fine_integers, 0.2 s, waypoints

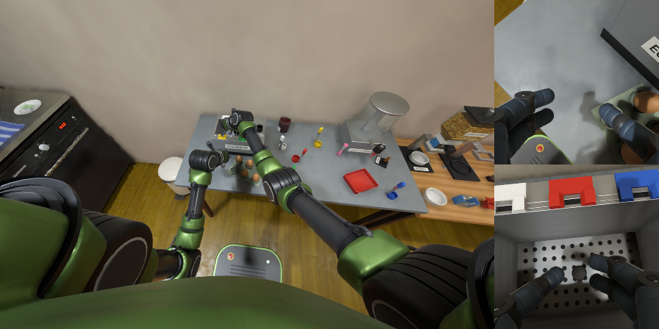R 747 164 114, 50 -2 -87, -1 -100 2, 25, tips 0 -22 146, 12 20 146, -12 20 146. L 512 207 126, 32 28 -91, 65 -76 0, 46, tips 0 32 145, 12 -31 146, -12 -31 146. Base. Camera 103 10 808, 52 7 -85, 12 -99 0
74658,16368,11425,30168,-27,8039,2484,0,-2160,14571,1152,2027,14636,-1151,2041,14629,51190,20696,12591,-27467,-10150,-6022,4636,0,3231,14524,1152,-3116,14633,-1152,-3116,14633,0,0,0

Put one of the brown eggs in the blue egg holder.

74310,16206,14009,30167,-26,8044,2498,0,-2114,14559,1152,2031,14625,-1152,2056,14629,51178,20683,12606,-27464,-10148,-6023,4688,0,3255,14528,1152,-3070,14624,-1152,-3070,14624,-1,-2,0
